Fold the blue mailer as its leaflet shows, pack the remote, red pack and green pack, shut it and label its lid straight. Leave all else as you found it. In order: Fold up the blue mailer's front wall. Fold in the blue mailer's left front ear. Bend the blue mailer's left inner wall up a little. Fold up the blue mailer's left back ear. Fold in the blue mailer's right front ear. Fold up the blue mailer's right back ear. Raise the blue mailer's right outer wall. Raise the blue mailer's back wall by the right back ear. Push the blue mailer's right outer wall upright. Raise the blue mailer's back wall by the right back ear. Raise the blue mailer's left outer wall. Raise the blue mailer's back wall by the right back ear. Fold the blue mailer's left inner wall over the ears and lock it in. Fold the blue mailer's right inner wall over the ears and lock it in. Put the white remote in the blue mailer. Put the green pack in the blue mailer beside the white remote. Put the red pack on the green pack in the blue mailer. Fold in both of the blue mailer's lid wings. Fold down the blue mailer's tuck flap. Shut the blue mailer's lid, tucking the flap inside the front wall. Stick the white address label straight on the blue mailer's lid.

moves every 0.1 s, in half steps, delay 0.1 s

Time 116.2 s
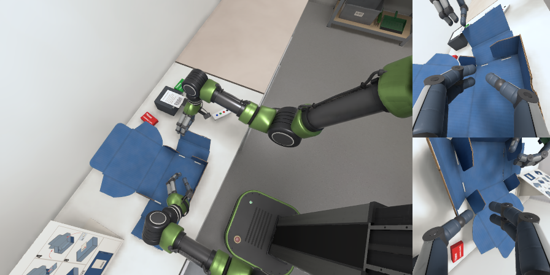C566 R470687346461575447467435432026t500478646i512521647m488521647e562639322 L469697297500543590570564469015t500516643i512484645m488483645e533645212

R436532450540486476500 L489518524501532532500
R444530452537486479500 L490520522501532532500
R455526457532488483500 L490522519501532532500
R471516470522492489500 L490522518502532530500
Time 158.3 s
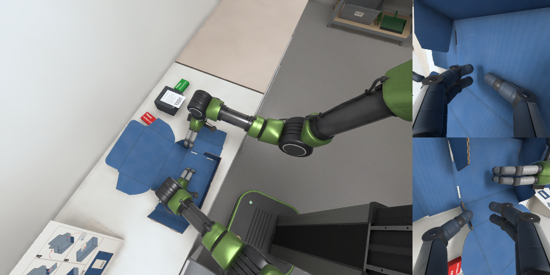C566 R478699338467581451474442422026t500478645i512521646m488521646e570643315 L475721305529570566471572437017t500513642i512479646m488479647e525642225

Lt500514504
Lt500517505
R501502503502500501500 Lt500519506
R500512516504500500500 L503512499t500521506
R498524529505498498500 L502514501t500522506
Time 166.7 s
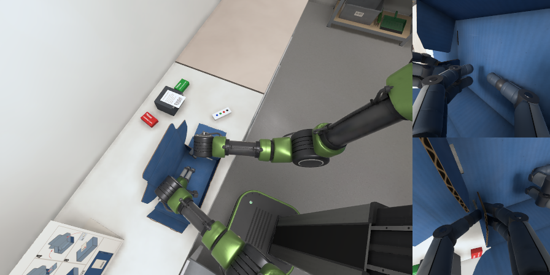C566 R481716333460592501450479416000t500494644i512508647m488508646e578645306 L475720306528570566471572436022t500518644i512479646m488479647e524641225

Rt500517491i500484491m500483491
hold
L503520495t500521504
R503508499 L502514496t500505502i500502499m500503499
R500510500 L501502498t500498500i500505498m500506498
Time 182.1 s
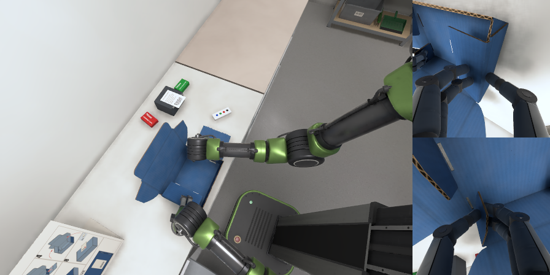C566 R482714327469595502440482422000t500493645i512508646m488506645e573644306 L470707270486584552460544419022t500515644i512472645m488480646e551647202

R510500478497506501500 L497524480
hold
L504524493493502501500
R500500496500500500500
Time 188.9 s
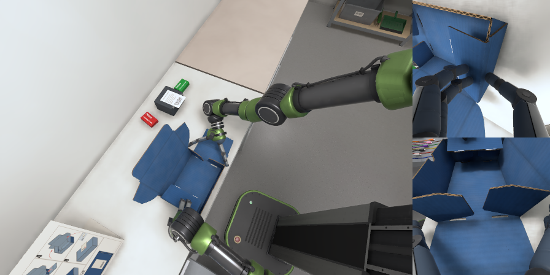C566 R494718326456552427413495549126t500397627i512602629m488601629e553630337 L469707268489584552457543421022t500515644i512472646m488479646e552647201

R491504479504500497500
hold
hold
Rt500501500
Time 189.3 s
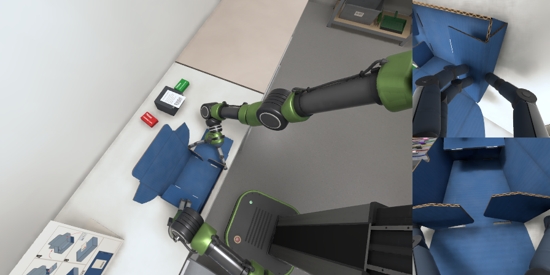C566 R492719323457554428413495549126t500396626i512603628m488601629e554631334 L469707268489584552457543421022t500515644i512472646m488480646e552647201

hold
Ri500499501
Rm500495503
R498500499m500492505 L502516496
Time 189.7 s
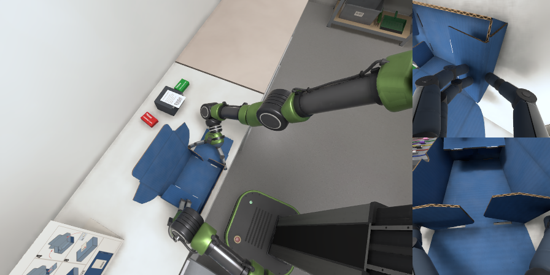C566 R492719323457554428413495549126t500398627i512604628m488601629e554631334 L469707268489584552457543421022t500515644i512472646m488480646e552647201

R498500499t500504503i500495504m500498502 L501512498
R500500500
Rt500505504i500494505m500500501
R503500499i500495504m500498501 L502512496
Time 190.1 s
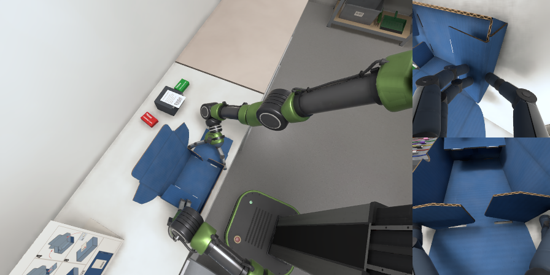C566 R492719323457554428413495549126t500399629i512603628m488597632e554631334 L469707268489585552457543421021t500515644i512472646m488480646e552647201

hold
Rt500503502 L502512496
hold
hold
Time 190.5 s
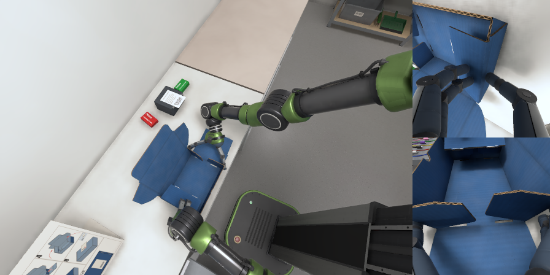C566 R493719323457554428413496549126t500401630i512602629m488595633e554632334 L469707268489585551457542420021t500515644i512473646m488481646e552647201

Rt500503502i500494504m500499500
Rt500502502m500499501
Rt500502502i500493505
Ri500495504m500499501
Rt500504502i500496503 L502510496
R500500496 L502504496
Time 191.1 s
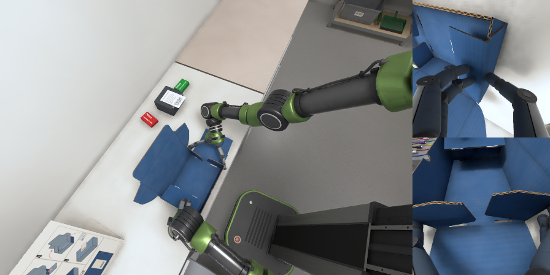C566 R493719323457554428413495549126t500401630i512600630m488594634e554632334 L469707268489585551457542420021t500515644i512473646m488481646e552647201

L499496497
Rt500501501i500495504 L501496498
R501498494500500500500t500501501i500493505m500498501 L501496498
Ri500492505
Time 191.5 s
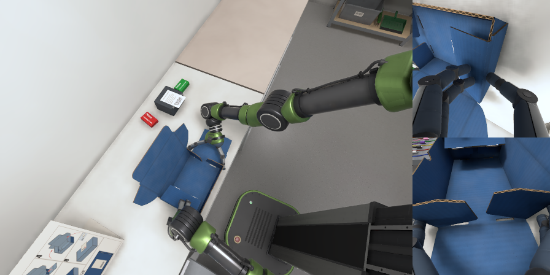C566 R493719323457554428413496549126t500404631i512600630m488594634e554632334 L469707268489585551457542420021t500517644i512475646m488483646e551647202

R504498493i500493505
R503498495t500503502i500494504 L503500499499500502500t500496499m500501500
L502500501i500504500
Li500503500
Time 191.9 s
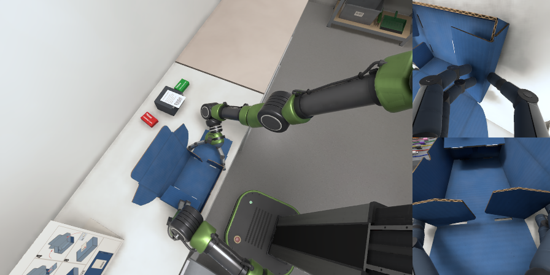C566 R493719323457554428413496549126t500403631i512598631m488592635e555633333 L469706267488586550457541420020t500518645i512476646m488485646e552647201

hold
Lt500496499
Lt500497499i500502499m500499500
Rt500502501i500496503 Lt500498500i500501500m500498500
R500498496t500501500i500499501
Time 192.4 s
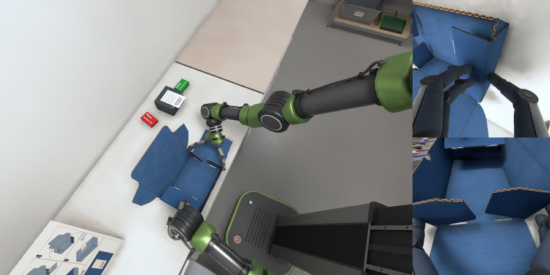C566 R493719323457554428413496549126t500403631i512598631m488592635e555633333 L469706267488586550457541419020t500518645i512476646m488485646e552647201

R499498493t500499499i500501499m500501499
Rt500497498i500501499m500502499 Lt500497499
hold
hold
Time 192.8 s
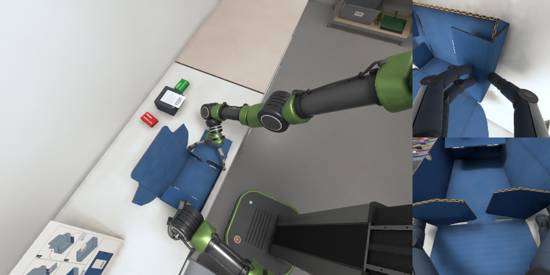C566 R493719323457554428413496549126t500403631i512600630m488593635e555633333 L469706268488586550457541419022t500519645i512476646m488484646e552647201

hold
Lt500496499m500501500
Ri500501499
Ri500501500m500498500
Ri500499500m500490506
Ri500499500m500490506
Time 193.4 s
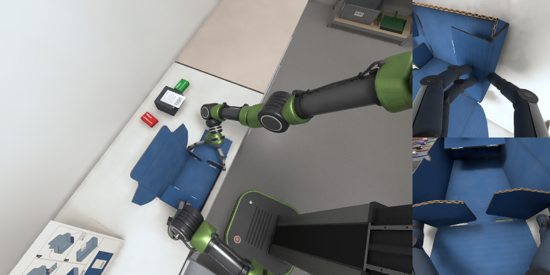C566 R492719322457554428413496549126t500402630i512602629m488592635e555633333 L469706268488586550457541419021t500518645i512476647m488484646e552647201

Ri500501500m500488508 Lt500497499
Rt500505503i500499501m500499500 Lm500499500
Rt500506504i500496503 Lt500498499
Rm500496502
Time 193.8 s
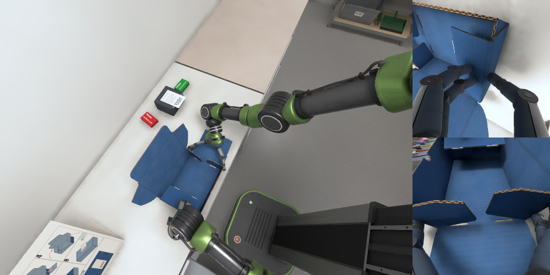C566 R492719322457554428413496549126t500403631i512602629m488588638e555633333 L469706268488586550457541419021t500519645i512476647m488484646e552647201

Rm500495503 Lt500497499
Ri500495504m500495503 Lt500495499i500502500m500501500
Rt500504503m500495503 Lt500494498i500503499m500502499
hold
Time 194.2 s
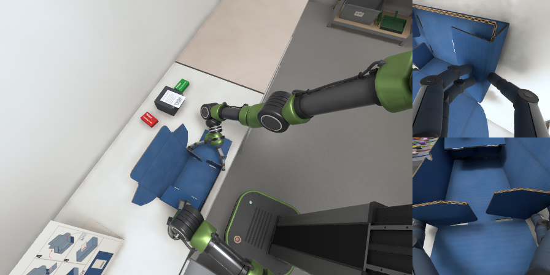C566 R492719322457554428413496549126t500404632i512601630m488587638e555633333 L469706268488586550457541419022t500519645i512476647m488484646e552647201

Lm500501500
hold
hold
Rt500501501i500498502m500498501 L502504501t500495499
R501498498t500499500i500501500m500501500 L502508501
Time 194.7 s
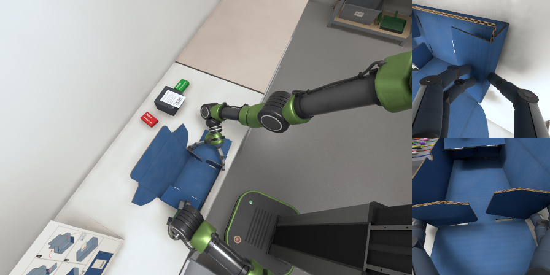C566 R492719322457554428413496549126t500405632i512600630m488587639e555633333 L469706267488586550457541419021t500518645i512476646m488485646e552647201

R502496508500500504500t500498499i500501499m500502499 L502508501
R503490520497500510500t500497498m500503498 L502508501
R513480534494500515500t500496497m500503497 Lt500497499m500502499
R521472541493500517500t500495496m500510493 Lt500499500m500501500
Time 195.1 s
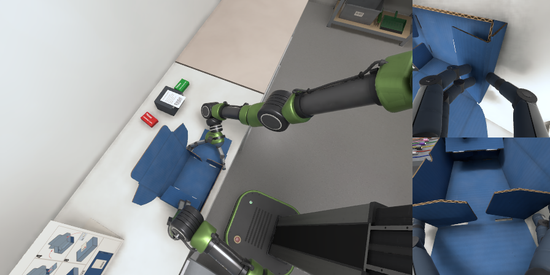C566 R493719324455552428413494549126t500402631i512601629m488590637e555632334 L469707268488586550457541420019t500516644i512476646m488483646e551647201

R521476532493498512500m500512492
Ri500501499
R508492507498500504500 Lm500501500
Rt500499499 Lt500500501i500503500
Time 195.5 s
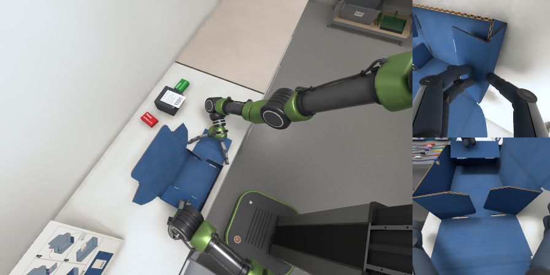C566 R495715329452547426413490549126t500398627i512601629m488601629e558633336 L469707268488586550457541420020t500516644i512476646m488483646e551647201

Rm500501499
Lm500501500
Lt500501500i500502500m500499500
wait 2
Lt500501500i500501500
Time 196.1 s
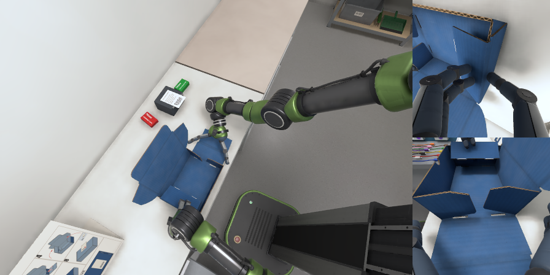C566 R495715329452547426414490550126t500398627i512601630m488601629e558633335 L469707268488586550457541420022t500518645i512475647m488482646e551647202

R504498497
hold
Lt500499500i500503500m500501500
Lt500498499
hold
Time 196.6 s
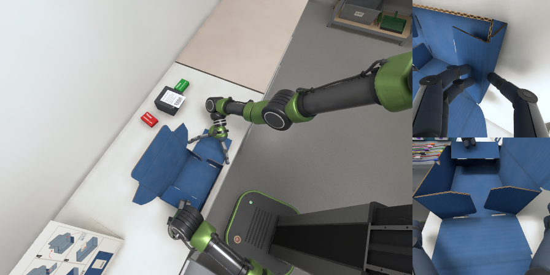C566 R496715329452547426414490550126t500398627i512601630m488601629e559634335 L469707268488586550457541420022t500518645i512475647m488482646e551647202

hold
Rt500500501i500500501m500500501
Rt500507506i500494505m500493505
Rt500517513i500483512m500483512
Rt500524516i500476515m500476515 Li500503499
Rt500520512i500479512m500480512
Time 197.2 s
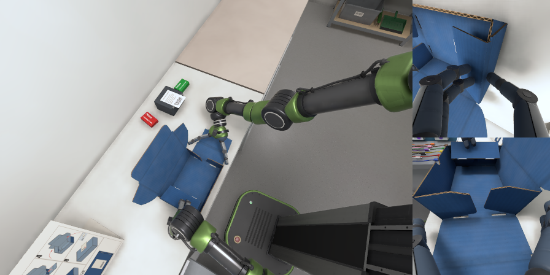C566 R496715329452547426414490550126t500405633i512595635m488594635e559634335 L469707268488586550457541420022t500517645i512475647m488482646e551647202

Rm500487507
hold
Rt500502501
hold
